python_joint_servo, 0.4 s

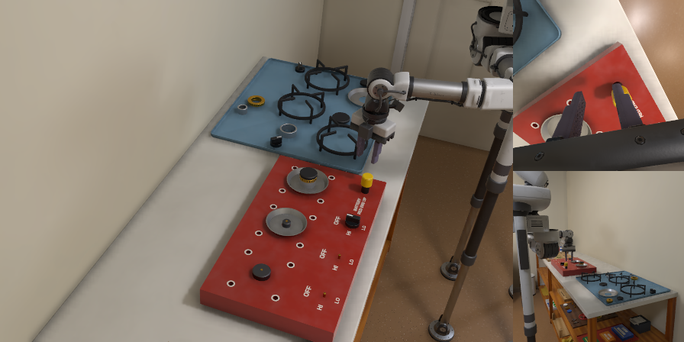R joints -111 99 89 99 81 89 123, 491 453 149, 0 1 -100, -93 36 1, 37. Torso joints 635. Base. Camera 316 1848 1164, 26 -74 -62, -93 -36 4
arm.servo_j([-1.936, 1.729, 1.559, 1.733, 1.422, 1.557, 2.141])
arm.gripper.move(0.037)
torso.move(0.635)
base.move(0.000, 0.000, 0.000)

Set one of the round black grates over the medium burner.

arm.servo_j([-1.871, 1.747, 1.539, 1.949, 1.398, 1.540, 1.924])
arm.gripper.move(0.020)
